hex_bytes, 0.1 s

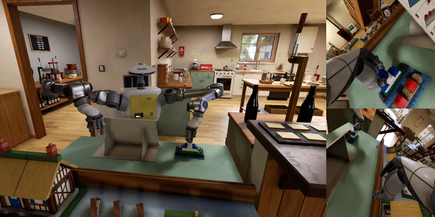R -348 379 801, -2 100 1, 92 2 -39, 34, tips 13 16 134, 16 86 135, 7 47 80, -11 43 71. L 177 514 963, 1 100 0, 53 0 85, 26, tips 15 -28 134, 26 -71 135, 7 -69 134, -11 -46 60. Base. Camera 637, 0 30 95, 100 0 0

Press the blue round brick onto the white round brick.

800800800800800800ABC8008008008008008008008008008008008007FB8027E4800800800C09800800800800800800800800800800800800800800800
